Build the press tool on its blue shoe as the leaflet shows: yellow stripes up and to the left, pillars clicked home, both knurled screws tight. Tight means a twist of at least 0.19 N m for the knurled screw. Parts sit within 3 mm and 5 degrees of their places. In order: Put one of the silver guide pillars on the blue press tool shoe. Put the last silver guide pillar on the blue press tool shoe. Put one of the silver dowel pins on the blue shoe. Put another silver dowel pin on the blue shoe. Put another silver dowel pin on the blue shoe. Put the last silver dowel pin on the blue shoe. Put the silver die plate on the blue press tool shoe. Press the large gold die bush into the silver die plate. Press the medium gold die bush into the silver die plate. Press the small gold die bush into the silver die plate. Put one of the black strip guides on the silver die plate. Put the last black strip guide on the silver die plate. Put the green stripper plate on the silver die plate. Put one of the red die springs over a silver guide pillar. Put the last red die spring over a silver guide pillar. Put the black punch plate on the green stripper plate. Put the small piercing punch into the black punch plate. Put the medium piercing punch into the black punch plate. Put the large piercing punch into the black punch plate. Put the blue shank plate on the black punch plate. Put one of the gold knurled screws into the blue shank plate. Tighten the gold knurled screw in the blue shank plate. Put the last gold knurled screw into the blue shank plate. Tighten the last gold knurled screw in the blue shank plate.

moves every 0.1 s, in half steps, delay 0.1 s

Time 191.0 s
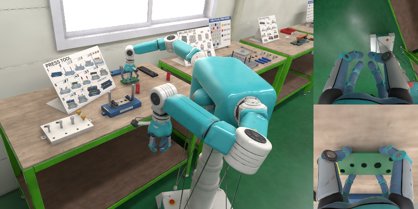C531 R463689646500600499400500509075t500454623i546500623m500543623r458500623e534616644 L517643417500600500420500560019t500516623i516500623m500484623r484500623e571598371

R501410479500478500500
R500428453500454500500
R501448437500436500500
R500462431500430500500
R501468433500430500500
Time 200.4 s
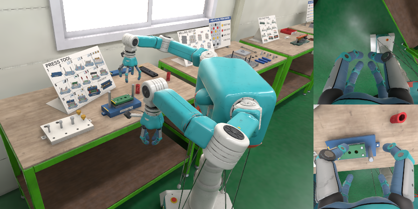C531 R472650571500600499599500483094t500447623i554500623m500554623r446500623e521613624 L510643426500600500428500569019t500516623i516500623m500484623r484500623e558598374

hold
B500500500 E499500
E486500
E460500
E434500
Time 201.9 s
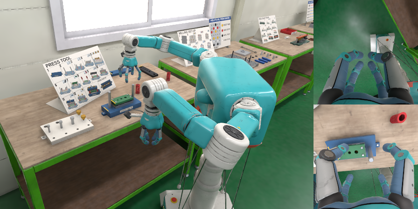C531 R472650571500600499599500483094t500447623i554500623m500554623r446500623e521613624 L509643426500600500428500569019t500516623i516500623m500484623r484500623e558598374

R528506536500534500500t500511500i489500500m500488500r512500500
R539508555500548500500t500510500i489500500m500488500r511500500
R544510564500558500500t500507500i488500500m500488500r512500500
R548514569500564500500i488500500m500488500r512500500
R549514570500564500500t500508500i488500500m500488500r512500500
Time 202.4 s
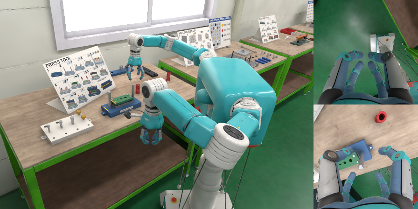C531 R479653582500600499587500451070t500458623i542500623m500542623r458500623e530613634 L509643426500600500428500569019t500516623i516500623m500484623r484500623e558598374

R551514572500564500500t500511500i494500500m500495500r505500500
R551514572501566498500t500510500i495500500m500495500r505500500
R551512572501566498500t500507498i487500496m500487496r513500496
R551512572500566500500t500502500i498500500m500497500r503500500
R551514572500566500500t500507498i490500497m500490497r510500497
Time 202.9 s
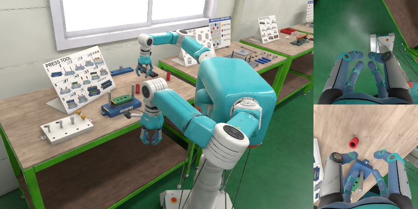C531 R494658604500600499537500407042t500471622i527500622m500526622r473500622e555606649 L509643426500600500428500569019t500516623i516500623m500484623r484500623e558598374

R551514572500566500500t500500501i504500501m500504501r496500501
R549514570500564500500t500499501m500504501
R549514570500566500500
R549512570500566500500i503500501r497500501
R549512570498564499500
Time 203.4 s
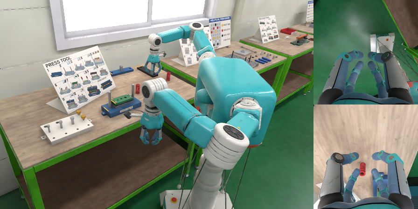C531 R505662622499600499480499402044t500471623i528500623m500528623r472500623e572596651 L509643426500600500428500569019t500516623i516500623m500484623r484500623e558598374

R549514570500564500500
R550514573500566500500e548466486
R548512572500564500500
R549512570500564500500
R551514572501566498500
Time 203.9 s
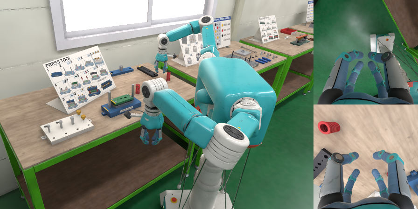C531 R520667644499600499423499436045t500471623i529500623m500529623r470500623e588583647 L510643426500600500428500569019t500516623i516500623m500484623r484500623e558598374

R549514570501566498500
R548514569500562500500
R545512567500558500500
R536508552500548500500
R525506537502536501500
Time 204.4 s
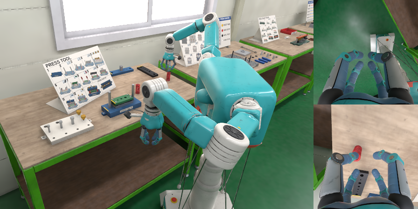C531 R532671662500600499401500490045t500471623i530500623m500529623r470500623e592579644 L510643426500600500428500569019t500516623i516500623m500484623r484500623e558598374

R514502518502518501500
hold
R502498501
hold
R500500500
R496512499
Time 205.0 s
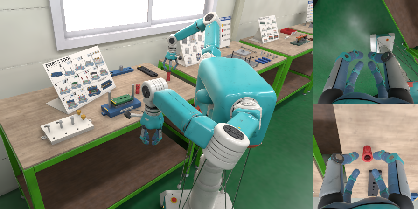C531 R535672666499600500400499502045t500471623i530500623m500529623r470500623e592579644 L510643426500600500428500569019t500516623i516500623m500484623r484500623e558598374

R493526500498500499500
R496532499
R497532500
R500528500
R500526500
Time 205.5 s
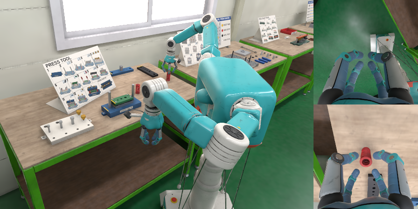C531 R533679666500600499400500502045t500471623i530500623m500529623r470500623e589582646 L510643426500600500428500569019t500516623i516500623m500484623r484500623e558598374

R502514501
hold
R501498498
R501498498
hold
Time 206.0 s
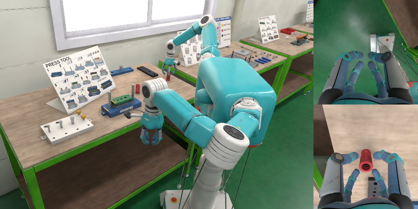C531 R533683666500600499400500502045t500471623i530500623m500529623r470500623e588584647 L510643426500600500428500569019t500516623i516500623m500484623r484500623e558598374

hold
Rt500505500i495500500m500495500r505500500
hold
Rt500506500i495500500r505500500
Rt500505500i495500500m500495500r505500500
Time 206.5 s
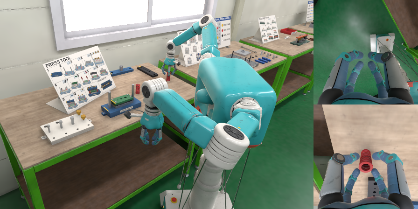C531 R533683666500600499400500502037t500475623i526500623m500526623r474500623e588584647 L510643426500600500428500569019t500516623i516500623m500484623r484500623e558598374

Rt500505500i495500500m500495500r505500500
Rt500505500i495500500m500495500r505500500
Rt500505500i495500500m500495500r505500500
Rt500506500i495500500m500495500r505500500
Rt500500499i497500500m500499500r505500500
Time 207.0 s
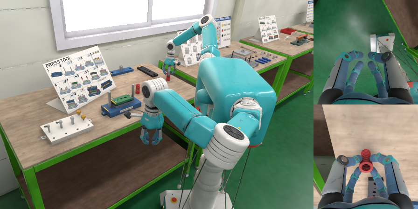C531 R533682666500600499400500502026t500481624i520500624m500520623r480500623e588584647 L510643426500600500428500569019t500516623i516500623m500484623r484500623e558598374

Rt500505497i493500497m500494497r506500497
Rt500514492i481500490m500481490r518500490
Rt500522488i471500481m500472482r527500482
R500488500t500523487i469500479m500469480r530500480
R500470500
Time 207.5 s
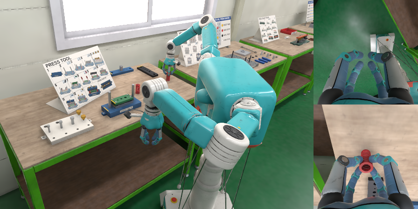C531 R533682666500600499400500502022t500483623i518500623m500518622r483500622e588583647 L510643426500600500428500569019t500516623i516500623m500484623r484500623e558598374

R494458485i470500480m500470481r529500481
R479458461
R466460439
R456462426500502500500
R450464417
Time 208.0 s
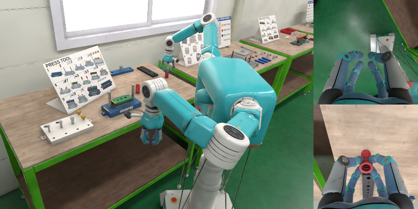C531 R528672656500600499400500502021t500483623i518500623m500518622r483500622e589581645 L510643426500600500428500569019t500516623i516500623m500484623r484500623e558598374

R452464415
R452464415
R449464415502502501500
R450464417
R450464417
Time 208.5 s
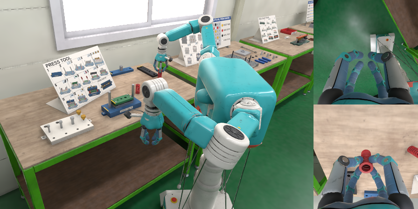C531 R514663633500600500400500503021t500483623i518500623m500518622r483500622e580588649 L510643426500600500428500569019t500516623i516500623m500484623r484500623e558598374

R450464414
R450464417499502502500
R450464417
R450464417e403558486
R450464414e399546473
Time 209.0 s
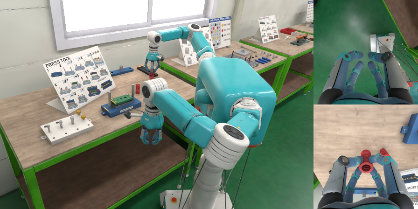C531 R500654610500600499400500504021t500483623i518500623m500518622r483500622e558605650 L510643426500600500428500569019t500516623i516500623m500484623r484500623e558598374

R450464414500502500500e401534462
R452466415
R452464415e411508445
R452464418499500502500e422490440
R454464419e433476439
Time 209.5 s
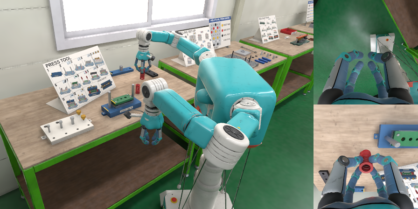C531 R487645586501600500400501504021t500483623i518500623m500518622r483500622e533609636 L509643426500600500428500569019t500516623i516500623m500484623r484500623e558598374

R459472428e444478442
R467484442e460486454
R479504461e476486469
R492520484e493492490
R500520497499502502500
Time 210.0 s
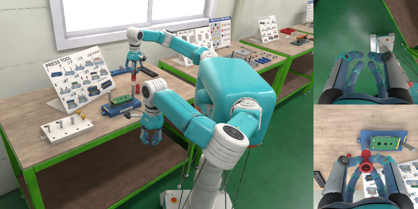C531 R478641571500600500400500504021t500483623i518500623m500518622r483500622e524605626 L509643426500600500428500569019t500516623i516500623m500484623r484500623e558598374

R503510502
hold
hold
R502502501498500499500
R503506502
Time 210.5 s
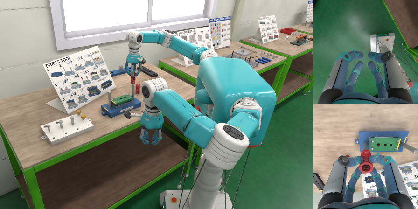C531 R478645570500600499400500505021t500483623i518500623m500518622r483500622e524605626 L509643426500600500428500569019t500516623i516500623m500484623r484500623e558598374

R503508502500498497500
R502508501500498497500
R502510501
R502510501
hold
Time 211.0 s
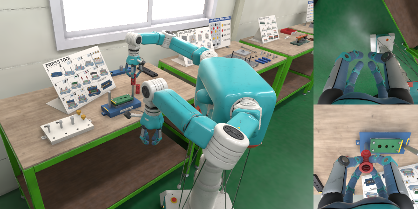C531 R478648571502600499400502505021t500483623i518500623m500518622r483500622e524607627 L509643426500600500428500569019t500516623i516500623m500484623r484500623e558598374

hold
hold
R503516500
R503538500
R502558501
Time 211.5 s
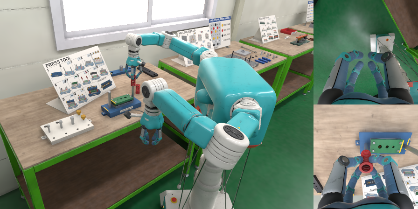C531 R478652571502600499400502505021t500483623i518500623m500518622r483500622e524609627 L509643426500600500428500569019t500516623i516500623m500484623r484500623e558598374

R502566501
R503570500
R503566500
R502554501
R502540501
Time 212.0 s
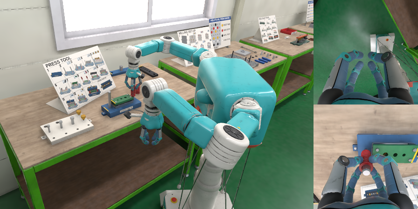C531 R478670571502600499400502505021t500483623i518500623m500518622r483500622e524618628 L509643426500600500428500569019t500516623i516500623m500484623r484500623e558598374

R503520500
hold
hold
hold
Rt500511495i483500492m501484492r516500492
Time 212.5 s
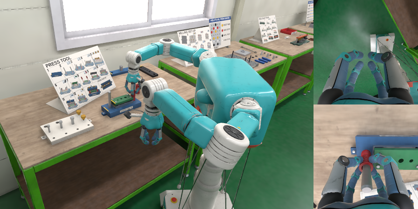C531 R478674571502600498400502505021t500483623i518500623m500518622r483500622e524619628 L509643426500600500428500569019t500516623i516500623m500484623r484500623e558598374

Rt500501500i499500500m500499500r501500500
Rt500499500i501500500m500501500r499500500
Rt500497500i502500500m500502500r498500500
Rt500497499i503500499m500503499r497500499
Rt500492500i508500500m500508500r492500500
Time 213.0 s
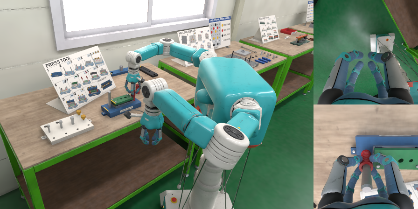C531 R478674571502600498400502505027t500480623i521500623m500521623r480500623e524619628 L509643426500600500428500569019t500516623i516500623m500484623r484500623e558598374

Rt500491500i510500500m500510500r490500500
Ri507500500m500507500
R500498500t500496500m500503500
hold
R502488501
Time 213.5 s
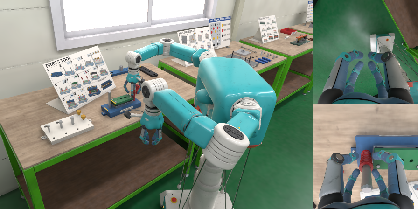C531 R478674571502600498400502505045t500471623i529500623m500529623r471500623e524619628 L509643426500600500428500569019t500516623i516500623m500484623r484500623e558598374

R503470500
R503450500
R501434498
R502420507e504458501
R502406517
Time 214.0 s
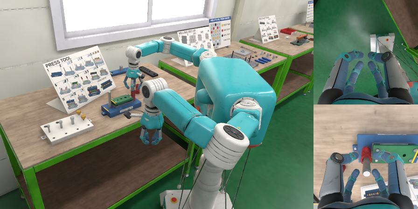C531 R478663571502600498400502505045t500470623i529500623m500529623r470500623e524612628 L509643426500600500428500569019t500516623i516500623m500484623r484500623e558598374

R507426540
R511472574
R513512598
R512528603
R513536595
